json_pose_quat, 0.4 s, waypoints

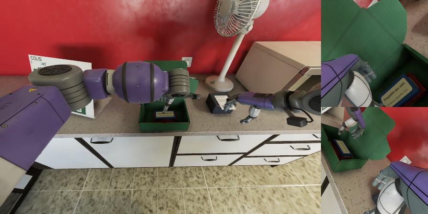R 419 -310 1044, 13 2 -99, 83 54 12, 60, tips 15 9 125, 21 84 126, 4 84 125, -13 84 121. L 508 -19 1011, 0 24 -97, -100 -1 0, 61, tips 16 -9 125, 21 -86 126, 4 -84 126, -12 -82 122. Base. Head 0 46. Camera 133 -1 1385, 69 0 -72, 0 -100 0
{"right": {"position": [0.419, -0.310, 1.044], "rotation": [0.050, 0.478, 0.876, 0.040], "gripper": 0.060, "thumb": [0.015, 0.009, 0.125], "index": [0.021, 0.084, 0.126], "middle": [0.004, 0.084, 0.125], "ring": [-0.013, 0.084, 0.121]}, "left": {"position": [0.508, -0.019, 1.011], "rotation": [0.087, -0.706, 0.698, 0.086], "gripper": 0.061, "thumb": [0.016, -0.009, 0.125], "index": [0.021, -0.086, 0.126], "middle": [0.004, -0.084, 0.126], "ring": [-0.012, -0.082, 0.122]}, "base": [0.000, 0.000, 0.000], "head": [-0.002, 0.804]}

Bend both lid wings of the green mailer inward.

{"right": {"position": [0.457, -0.297, 1.048], "rotation": [-0.052, 0.529, 0.838, 0.122], "index": [0.021, 0.085, 0.126], "ring": [-0.013, 0.085, 0.121]}, "left": {"position": [0.498, 0.055, 1.024], "rotation": [-0.024, -0.719, 0.694, -0.020], "gripper": 0.073, "thumb": [0.015, -0.003, 0.125], "index": [0.021, -0.091, 0.126], "middle": [0.004, -0.091, 0.126], "ring": [-0.012, -0.091, 0.122]}}
